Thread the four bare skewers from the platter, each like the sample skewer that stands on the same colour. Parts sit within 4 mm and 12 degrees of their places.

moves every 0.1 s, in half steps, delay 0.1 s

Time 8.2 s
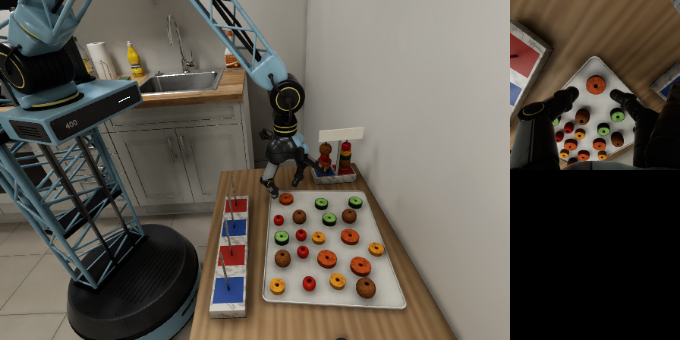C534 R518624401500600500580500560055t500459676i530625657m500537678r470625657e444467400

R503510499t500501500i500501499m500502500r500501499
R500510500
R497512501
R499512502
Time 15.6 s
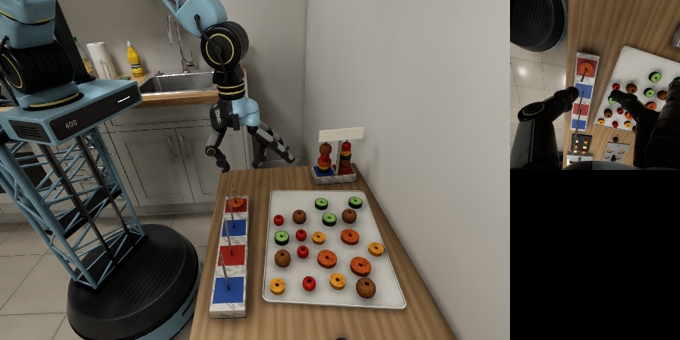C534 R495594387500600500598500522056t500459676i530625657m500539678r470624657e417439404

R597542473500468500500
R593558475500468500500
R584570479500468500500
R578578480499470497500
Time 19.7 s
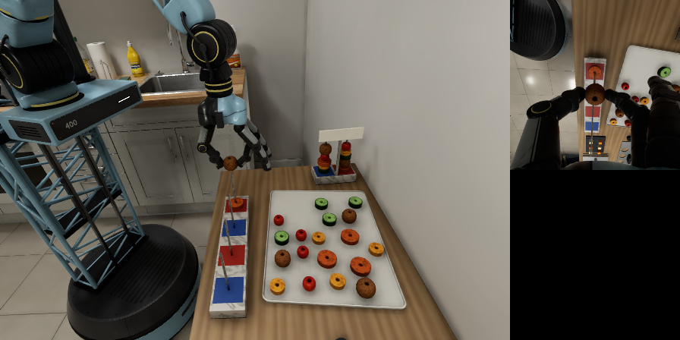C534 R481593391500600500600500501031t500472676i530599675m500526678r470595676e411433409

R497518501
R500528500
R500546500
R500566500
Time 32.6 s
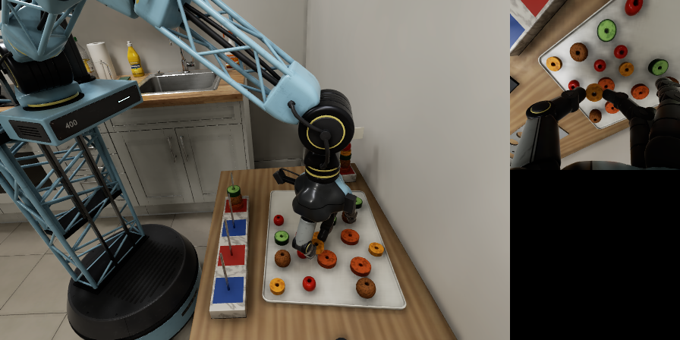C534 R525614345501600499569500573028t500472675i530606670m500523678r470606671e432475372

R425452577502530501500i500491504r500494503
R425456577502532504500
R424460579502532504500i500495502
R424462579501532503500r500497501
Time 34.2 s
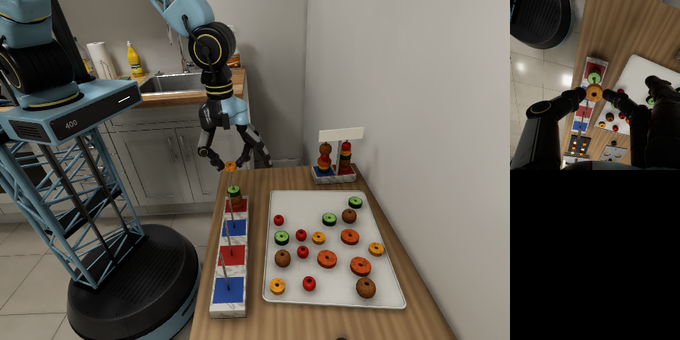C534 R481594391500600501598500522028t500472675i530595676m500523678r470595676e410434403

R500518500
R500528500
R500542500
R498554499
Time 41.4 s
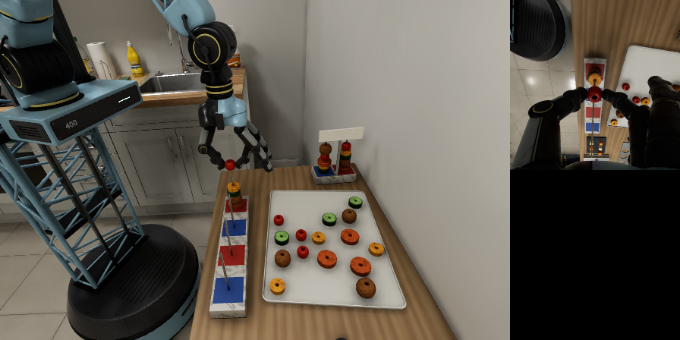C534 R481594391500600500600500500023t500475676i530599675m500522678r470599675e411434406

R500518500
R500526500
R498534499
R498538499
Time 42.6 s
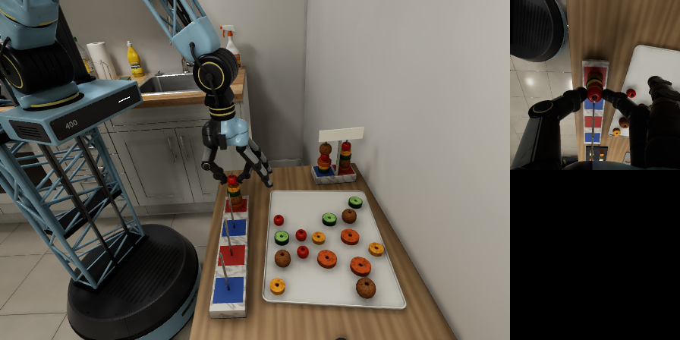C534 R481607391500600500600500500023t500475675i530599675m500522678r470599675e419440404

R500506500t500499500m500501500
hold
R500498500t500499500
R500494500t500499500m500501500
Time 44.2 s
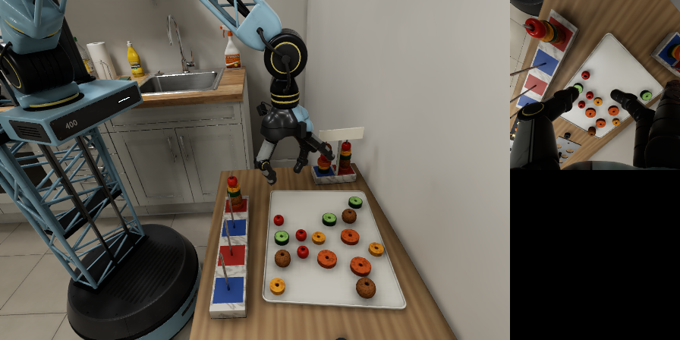C534 R520601382499600501581501559057t500459676i530620661m500539678r470624657e432459391

R584558482499462497500i500505496
R582564482499462497500
R576572483499462497500
R568576488499466497500
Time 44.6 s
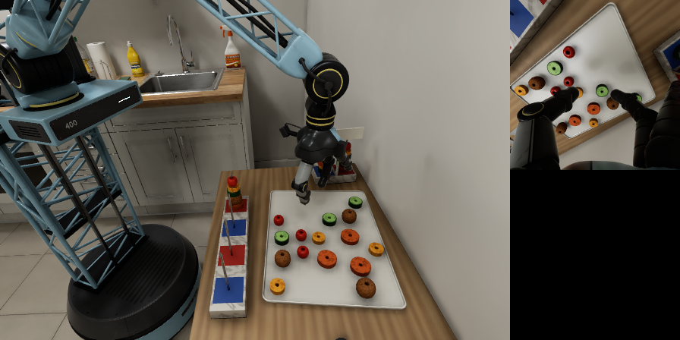C534 R538614378498600501561501579057t500459676i530624658m500539678r470625657e444479386

R549562492499474497500
R529542496498484496500
R514520497498492496500
hold
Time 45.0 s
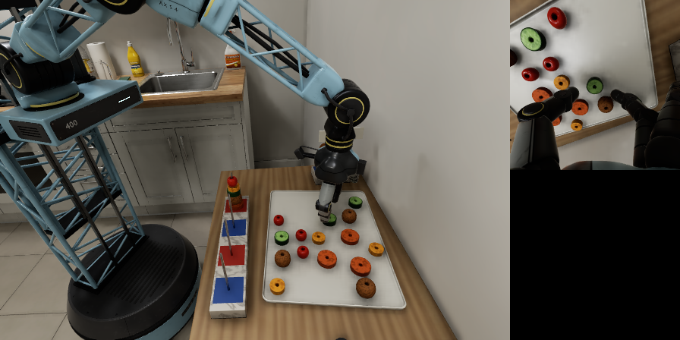C534 R545624377499600500550500587057t500459676i530624657m500539678r470624657e450492385

hold
hold
hold
R500524500t500502500m500498500
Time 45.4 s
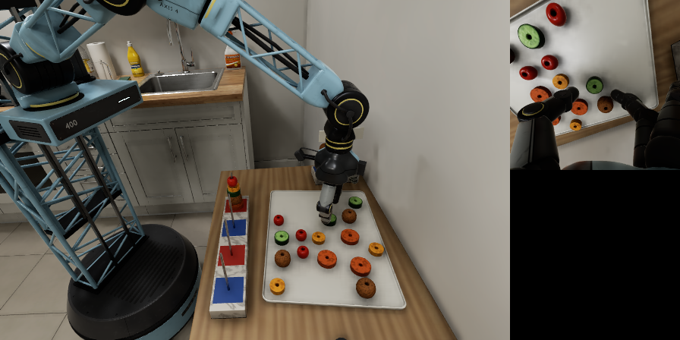C534 R545624377500600500550500587057t500459676i530624657m500539678r470625657e450491385

R500548500t500505500m500495500
R500550500t500508500m500491500
R500532500t500511500m500489500
R498514499t500512500m500489500
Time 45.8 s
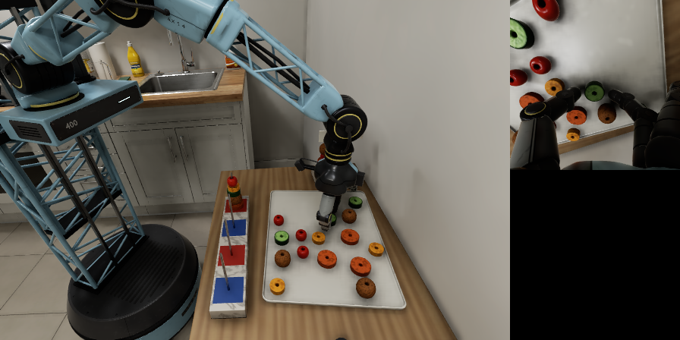C534 R545633377500600500550500587042t500466676i530624657m500531678r470625657e452497385

Rt500501500m500499500
R498506499t500502499i500499501m500495498r500498502
R497504501t500504498i500495504m500490497r500493506
R497486501500504500500t500506498i500492507m500488497r500493506
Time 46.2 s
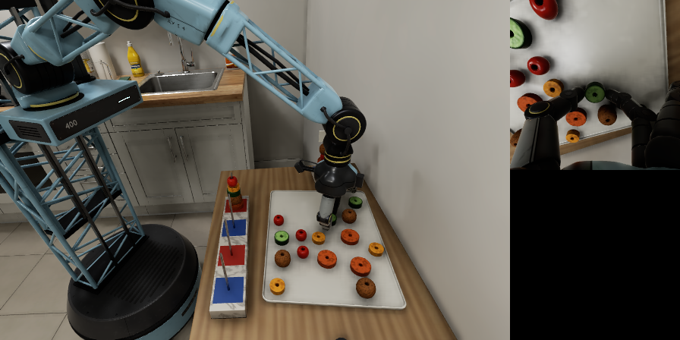C534 R545633377500600500550500587034t500470675i530623659m500527677r470622659e452497385

R491464499500508500500i500493506r500492506
R472434496500516500500t500507498i500492506r500492506
R450416493500526500500t500504499i500491506m500493498r500492506
R429412491502532501500i500494504m500495499r500492505
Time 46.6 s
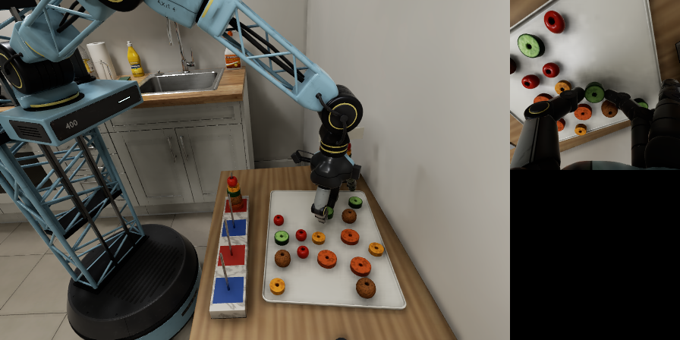C534 R540621376500600499560500580033t500470675i530612667m500527677r470612667e446484385

R416420490502534501500i500493504m500493498r500492505
R410428488502536501500t500505499i500492505m500492498r500492505
R403434486501538503500t500506499i500492505m500490498r500492505
R400440489501538503500t500507499i500493504m500489497e432414505
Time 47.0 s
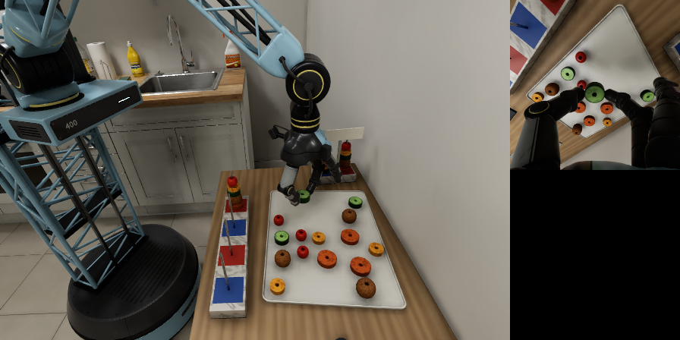C534 R518604374501600500581500559033t500470675i530603673m500526678r470601674e433463387

R398444487501538503500
R396450486502538501500t500508498m500489497
R393456487502536501500i500498501r500499500
R391468487501534503500
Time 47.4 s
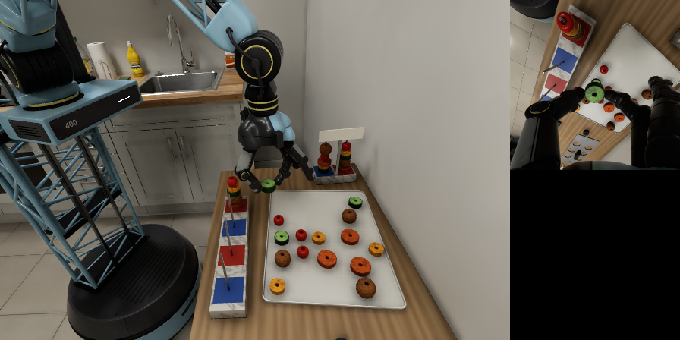C534 R496594371501600500593499536033t500470676i530599675m500526678r470599675e417446389

R396480486501530503500
R420496490501522503500t500507498i500498501r500497501
R448506495502514501500
R476508496501508503500t500506498m500490497r500497501
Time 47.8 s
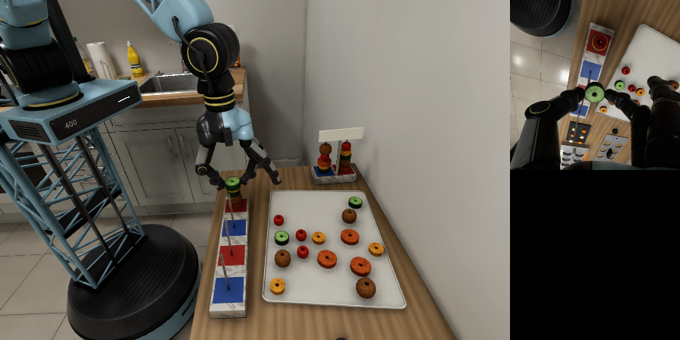C534 R482593370501600500598499522033t500470676i530598676m500526678r470596676e408438392

R492504497501502503500t500504499m500494498r500499500
R500500500t500503499i500503498m500495499r500505498
Ri500506496r500508496
Ri500507496r500508496
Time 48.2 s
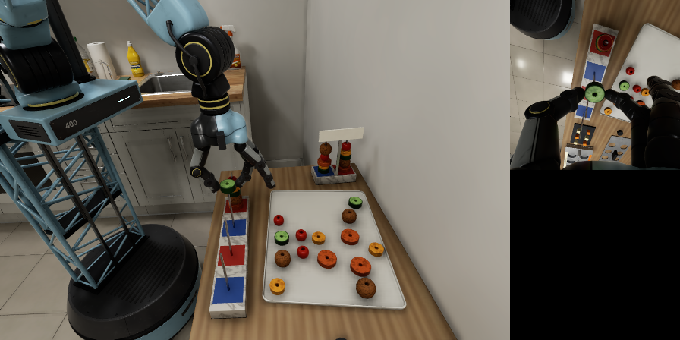C534 R481594369500600500598500521034t500470676i530600674m500527678r470600674e408438392

R500504500i500506496r500506497
R501510498
R499518497i500503498r500503498
R498528499
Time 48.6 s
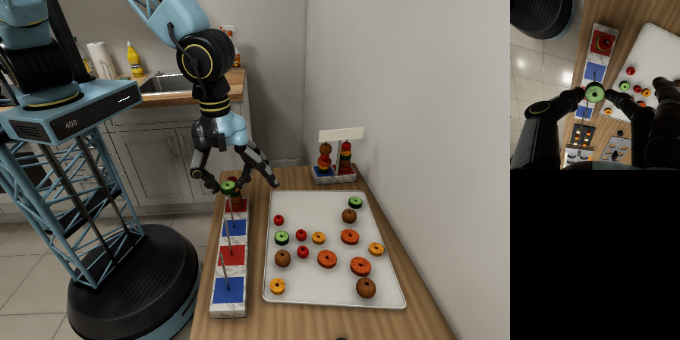C534 R481597369500600500598500521034t500470676i530606670m500527678r470606671e409439391

R499550502
R501574503
R500594500m500494498
R500600500t500504499i500499501m500493498r500498501
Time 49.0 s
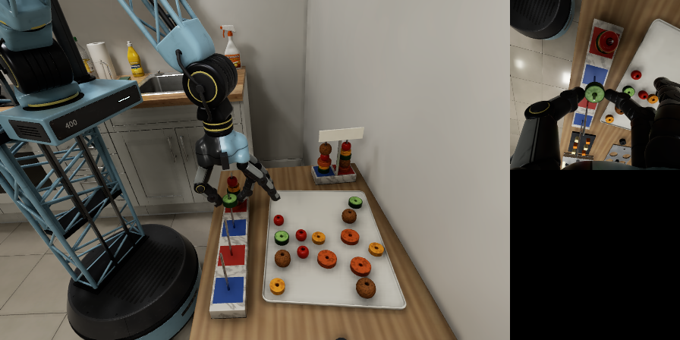C534 R481613369499600500598501521034t500470676i530606670m500527678r470607670e417447387

R499588502t500505499i500496503m500491498r500496503
R500568500t500506498i500493504m500490497r500493504
R500536500t500507498i500492504m500489497r500492504
R500512500t500508498i500494503m500488496
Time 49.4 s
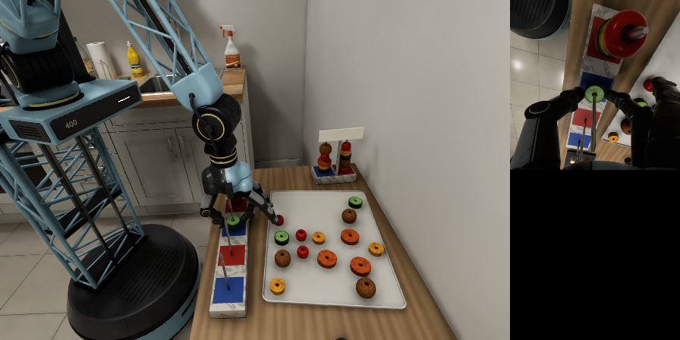C534 R481625369499600500598501521033t500470675i530600674m500526678r470600674e426456384

Ri500495502r500495502
Rt500505499m500492498
Rt500503500i500499500m500496499r500499500
R500504500t500501500i500502499m500498500r500501500
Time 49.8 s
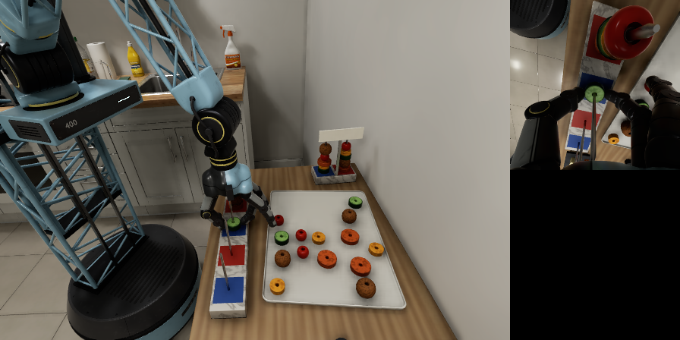C534 R481625369500600500598500521034t500469676i530596675m500527678r470596675e426456384

R500506500t500500499m500500499r500502499
R500506500m500501500
Rt500499500
R500498500t500499500m500501500
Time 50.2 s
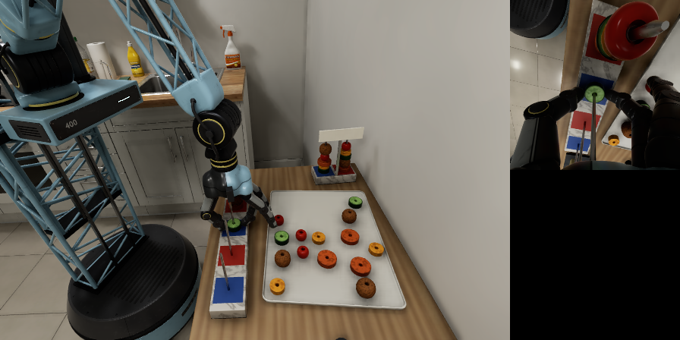C534 R481626369500600500598500521036t500468675i530597675m500528678r470597675e426457384

R500494500t500497500m500503500
R500480500t500492500i500509495m500507500r500509495
R500462500i500518490m500507500r500518490
R500430500t500496500i500519488r500519488
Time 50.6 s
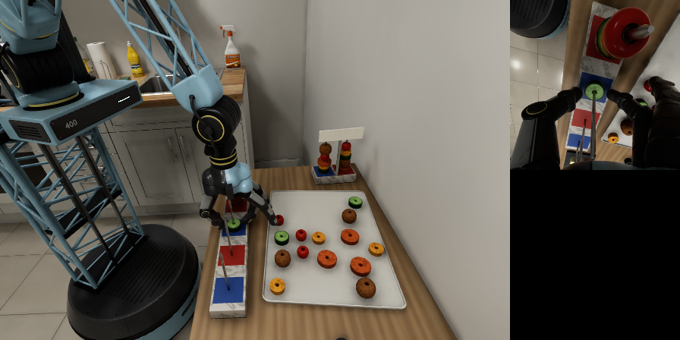C534 R481622369500600500598500521048t500463675i530606670m500534678r470606670e424454385

R500404500i500516489r500516489
R500388500500498500500i500510492m500501500r500510492
R506392499502494501500i500507495r500507495
R539418495502482501500i500504497
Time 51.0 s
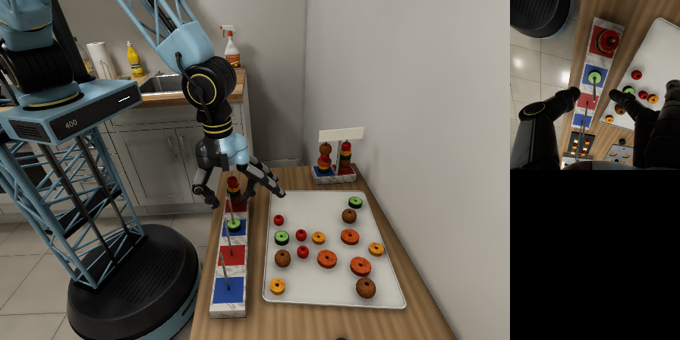C534 R482598369501600500597499525051t500462675i530623658m500536678r470624658e412441390

R572454490502468501500r500502498
R590494488501462503500
R590522488500460500500
R587538488500460500500
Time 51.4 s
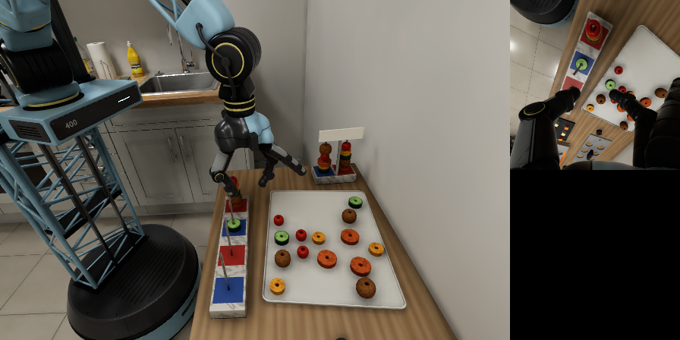C534 R498597367500600500588500547051t500462675i530625657m500536678r470624657e417447386

R583544488500460500500
R580548488501460498500
R576550490499460497500
R574552489499462497500
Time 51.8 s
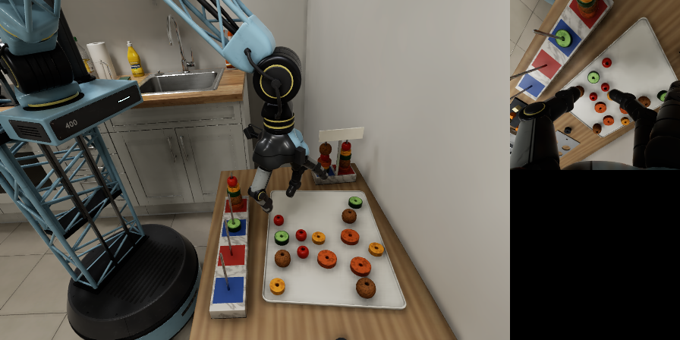C534 R514606364499600501570500571051t500462675i530625657m500536678r470624657e428463379

R577558493499462497500
R575564492498462499500
R570564492498464499500
R553554492499472497500
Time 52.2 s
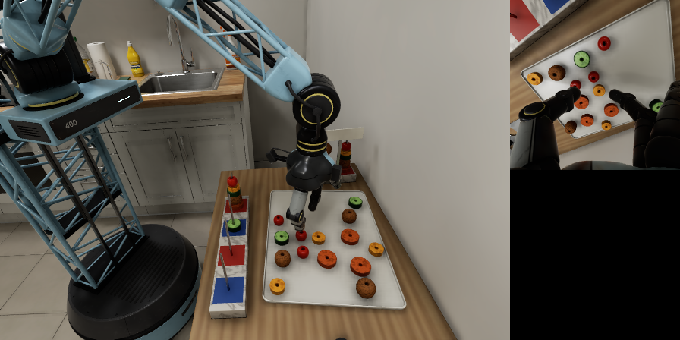C534 R530619362498600501548500588051t500462675i530625657m500536678r470624657e439482375

R533538493499482497500
R516518498499492497500
hold
hold
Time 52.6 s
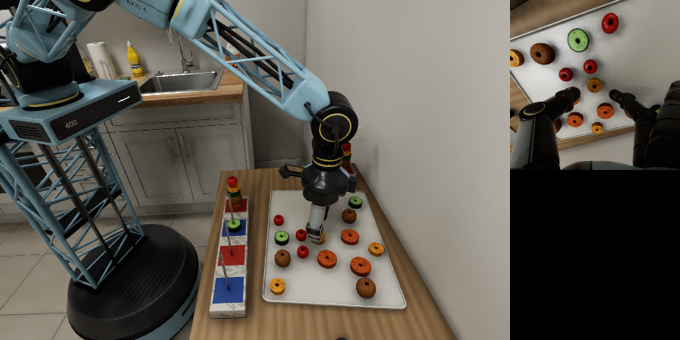C534 R535624361499600501541500591051t500462675i530625657m500536678r470624657e442488375

hold
R498526499t500501500m500498500
R498548499t500505500m500495500e508532491
R500550500t500508500m500491500
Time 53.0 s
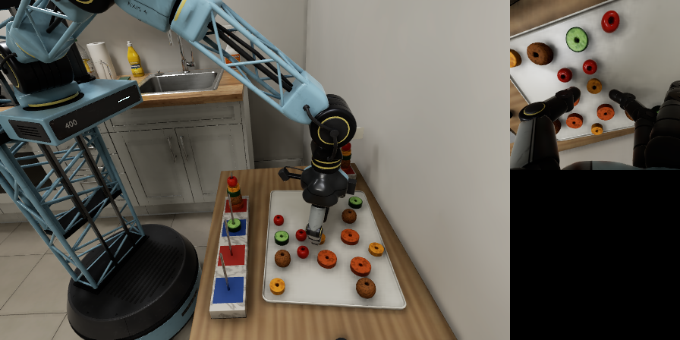C534 R535629361499600500541500591048t500463675i530625657m500534678r470624657e443492374

R501530498t500510500m500490500
R499514502t500511500m500489500
R500508500t500510500m500495500
Rt500501500m500499500
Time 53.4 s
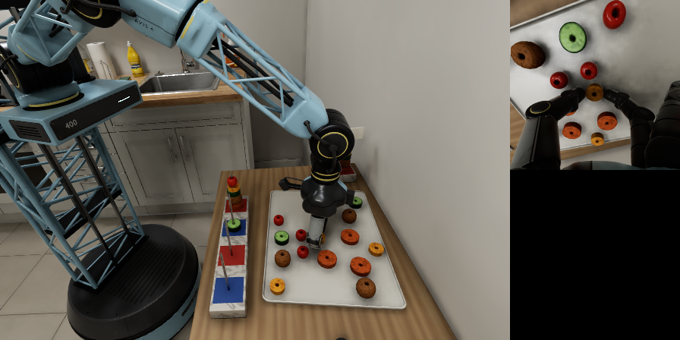C534 R535633361500600500541500591029t500473676i530625657m500525678r470624657e444494373

R498504499t500501499m500495498r500499501
R497490501500502500500t500503499i500496503m500490497r500495504
R493470500500506500500t500506498i500492507m500487496r500493506
R479440503500516500500i500493506r500492506
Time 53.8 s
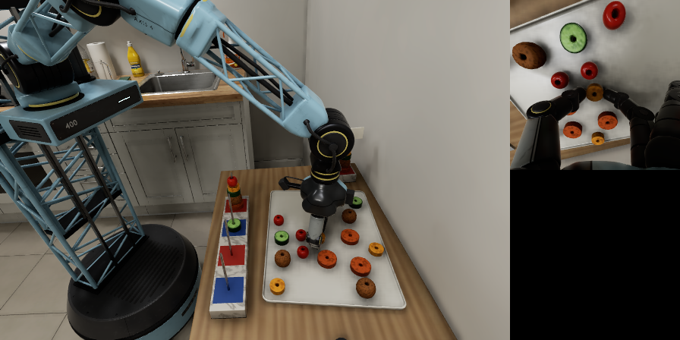C534 R534629361500600500544500590027t500472676i530620662m500523678r470619661e443492374

R460422507500526500500t500508498i500492506r500492506
R441418509500532500500i500492506r500492506
R430424508500536500500i500492505r500492505
R424432510502536501500i500492505r500492505
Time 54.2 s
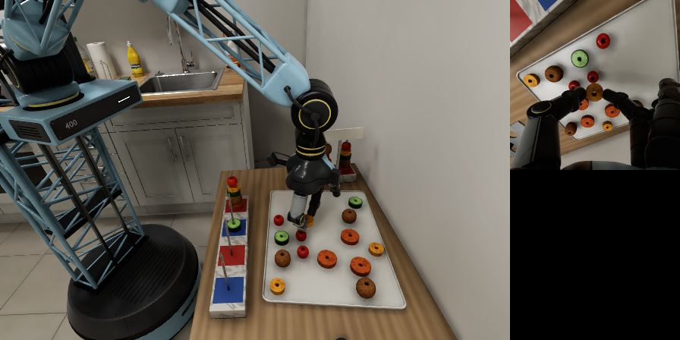C534 R521613363501600500564500577027t500473676i530609669m500523678r470609668e434472377

R421438510502536501500i500493505r500492505
R417444512501536503500i500492504r500492505
R417448512501538503500i500496502r500492504
R413452512501538503500i500499500r500491504
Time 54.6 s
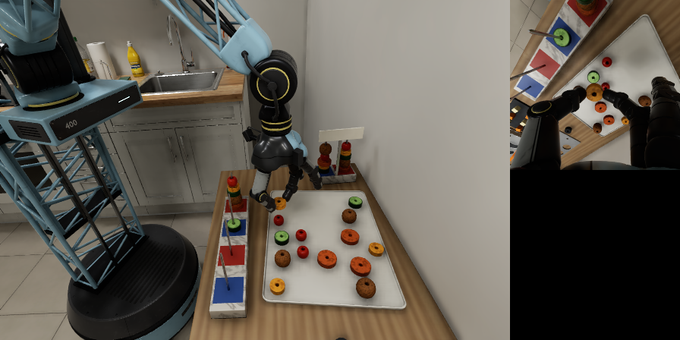C534 R504601366501600499583500556027t500473676i530602673m500523678r470599674e423455383

R408456511502536501500i500497501
R406464512502534501500
R410470512501530503500i500495502
R432484512501522503500i500495502
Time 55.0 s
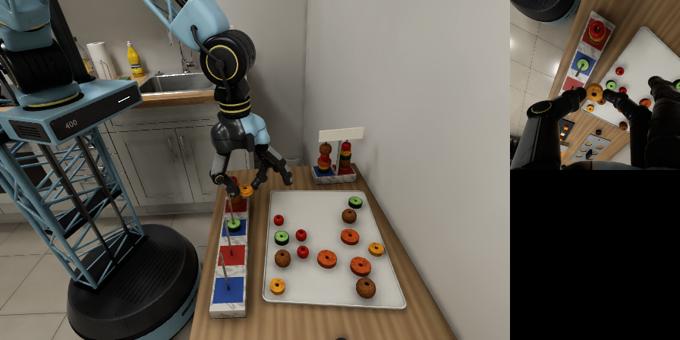C534 R485594368501600499594500535027t500473676i530597675m500523678r470595676e411441389

R454496508501514503500
R479502503
R493502500502502501500
R500500500
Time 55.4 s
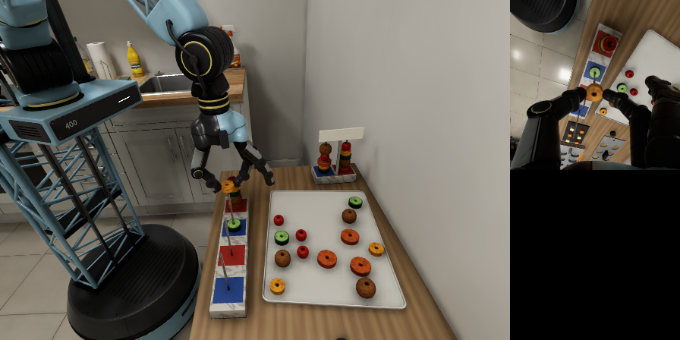C534 R481594369500600500595500531027t500473676i530595676m500523678r470595676e408438391

hold
hold
hold
R500504500
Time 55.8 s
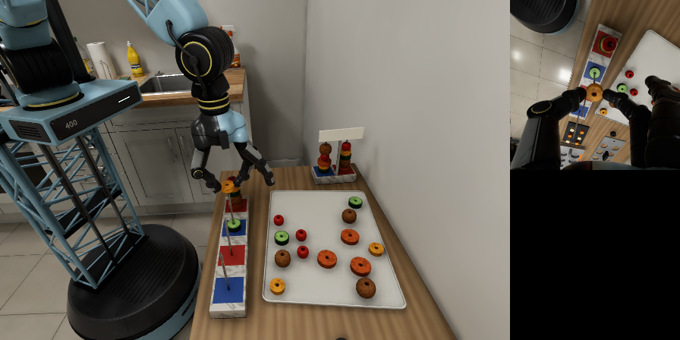C534 R481594369500600500595500531027t500473676i530595676m500523678r470595676e408438391

R500508500
R500518500
R500528500
R500546500
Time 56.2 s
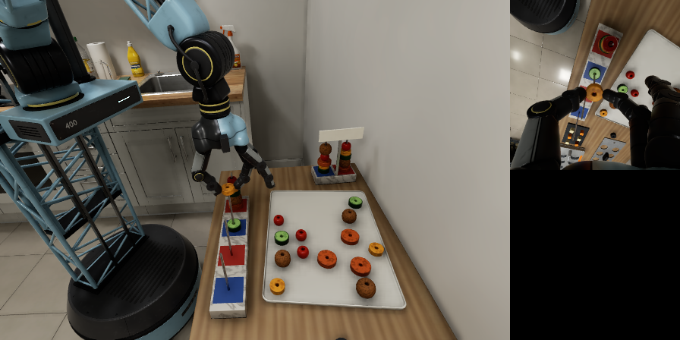C534 R481598369500600500595500531027t500473676i530595676m500523678r470595676e410440390

R500564500
R498580499
R500586500
R499576502
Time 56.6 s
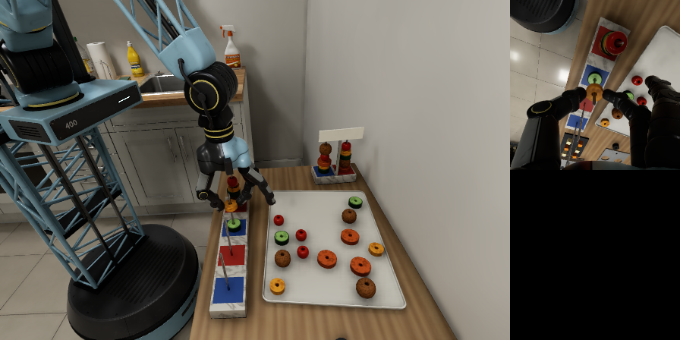C534 R481613369500600500595500531027t500473676i530595676m500523678r470595676e418449386

R499558502e528536483
R499530502
hold
hold
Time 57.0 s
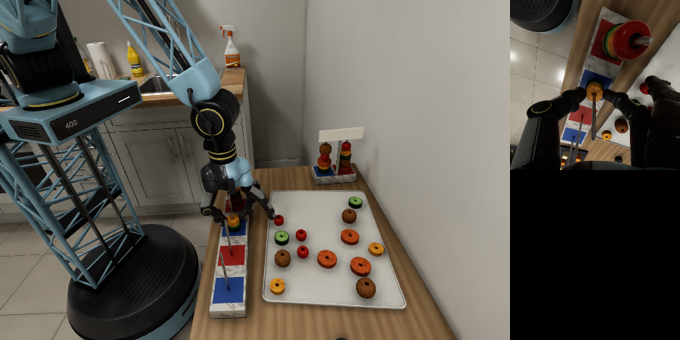C534 R481621369500600500595500531027t500473676i530595676m500523678r470595676e422454383

hold
R500504500t500506498m500492498
R500508500t500502499m500497499
R500506500t500499500m500501500
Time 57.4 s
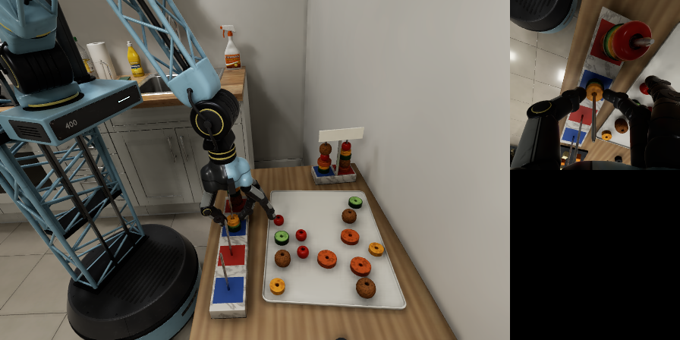C534 R481622369500600500595500531028t500473676i530595676m500524678r470595676e423454383

hold
Rt500499500
R500494500t500499500m500501500
R500482500t500497500i500502499m500503500r500502499
R500464500t500493500i500511494m500508500r500511495
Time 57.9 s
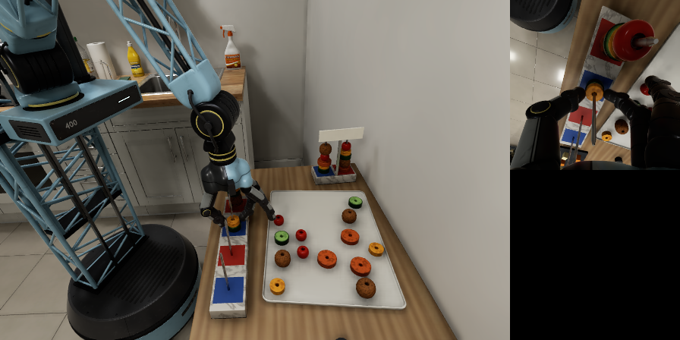C534 R481621369500600500595500531032t500470676i530595676m500526678r470595676e422453384

R504440498t500490500i500517491m500510500r500516491
R517426492t500489500i500517490m500512500r500520488
R550450478500502500500t500490500i500515490m500510500r500518488
R584488464502506501500i500513490r500513491
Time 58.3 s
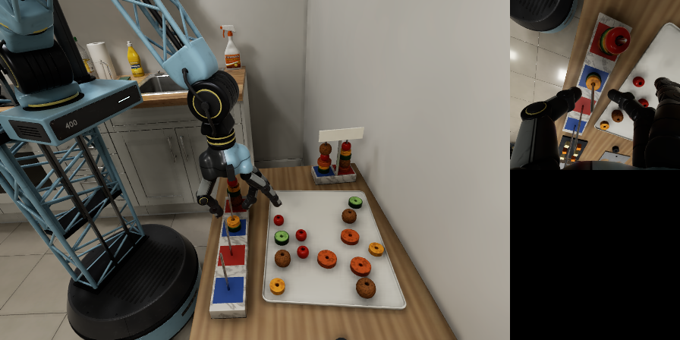C534 R485608367501600500595499531056t500459676i530614665m500539678r470617663e417448385

R601518457501506503500i500510492r500507494
R601526457500506500500i500506495r500503497
R599528460498506499500r500502498
R599530460498506499500r500505496
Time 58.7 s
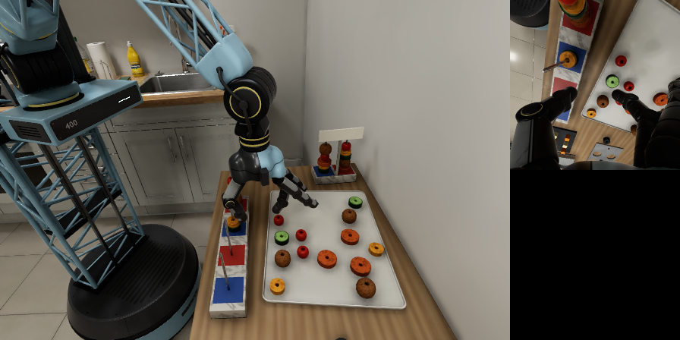C534 R504612359499600501596500527062t500456676i530623658m500541678r470621660e428462381

R599534460498504499500i500501499
R597536459499504497500r500502498
R594536459499506497500
R588536462
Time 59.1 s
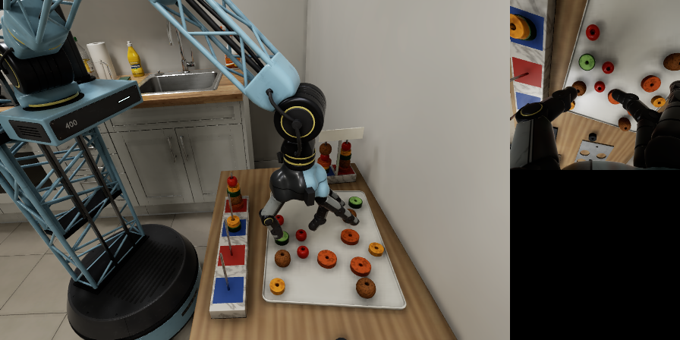C534 R524619350499600501597501523062t500456676i530624657m500541678r470625657e440481378

R565530474
R542522484498502499500
R518510491
hold
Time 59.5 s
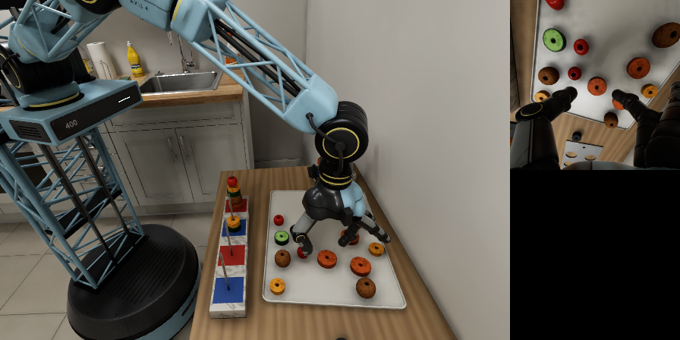C534 R536624345499600501598501521062t500456676i530624657m500541678r470624657e446493377

R501498498
R500498500499500497500
hold
hold
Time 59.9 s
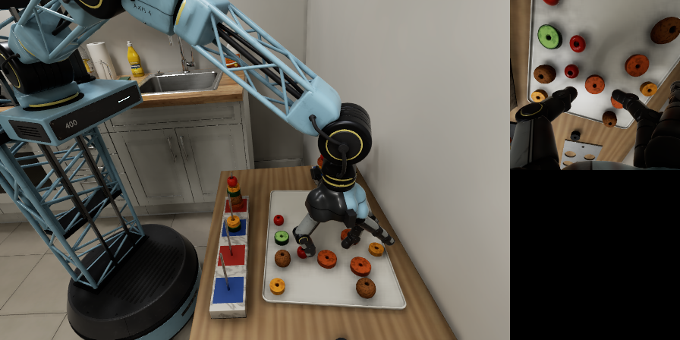C534 R537624345500600500598500521062t500456676i530624657m500541678r470624657e445492377

R500526500t500502500m500498500
R500548500t500505500m500495500
R500550500t500509500m500492500
R500532500t500511500m500490500
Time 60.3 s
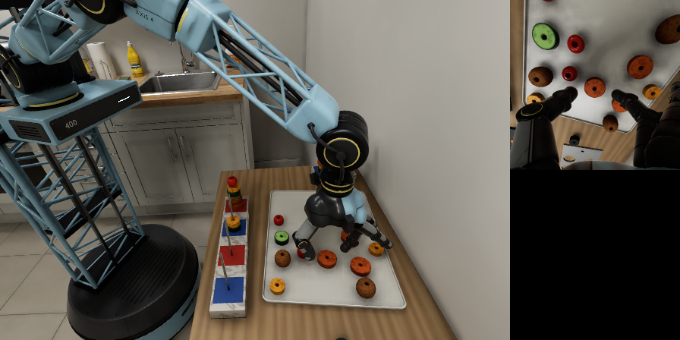C534 R537631345500600501598500521057t500458676i530624657m500539678r470624657e447497376

R499516502t500512500m500489500
Rt500501500m500498500
Rt500504499i500497503m500494499r500498502
R500504500t500507498i500494505m500490497r500493506
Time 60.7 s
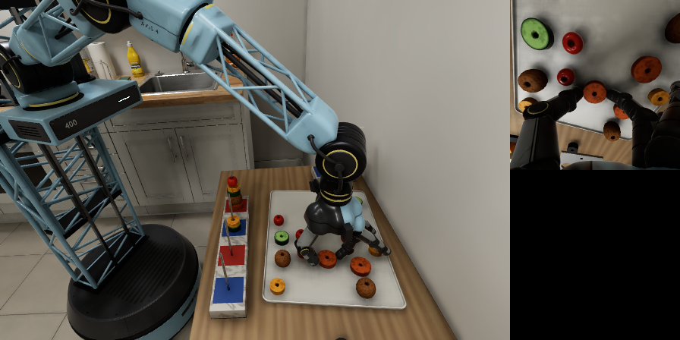C534 R537633345500600500598500521040t500466676i530624657m500530678r470624657e448498377

R497488501t500508498i500493506m500488497
R493466503500502500500t500508498i500492506r500492506
R480436508500504500500t500508498i500492506r500492506
R463416516500506500500i500492506r500492506
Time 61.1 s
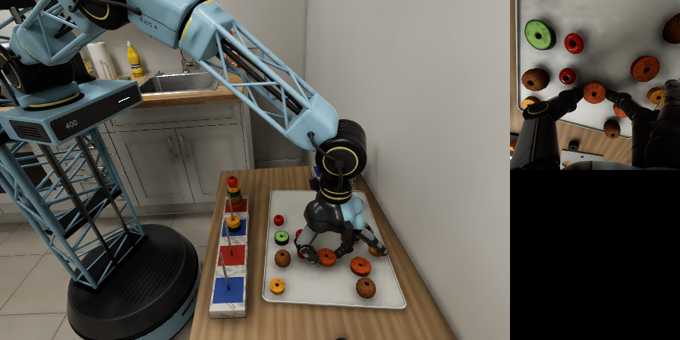C534 R535626346500600500598500520037t500468675i530615665m500528677r470615665e445491377

R443412525500508500500i500492505r500492505
R430418530500510500500i500492505r500492505
R421426532502510501500i500492505r500492505
R417432534502510501500i500492505r500492504
